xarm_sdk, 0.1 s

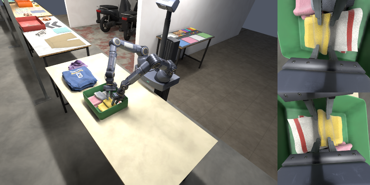R 612 8 66, 34 43 -83, 93 0 37, 25. L 612 93 66, 37 -18 -91, -93 0 -38, 30. Base. Camera 1114 955 1045, -52 -56 -64, -78 63 8
right.set_servo_cartesian([611.8, 7.7, 65.7, 155.8, -23.8, 100.1])
right.set_gripper_position(196)
left.set_servo_cartesian([611.7, 93.5, 66.3, -157.4, -9.5, -94.1])
left.set_gripper_position(232)
base.move(0.0, 0.0, 0.0)

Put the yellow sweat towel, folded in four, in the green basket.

right.set_servo_cartesian([614.8, 7.7, 67.4, 155.8, -23.8, 100.1])
right.set_gripper_position(240)
left.set_servo_cartesian([615.2, 93.6, 67.2, -157.4, -9.4, -94.1])
left.set_gripper_position(247)
base.move(0.0, -0.1, 0.0)
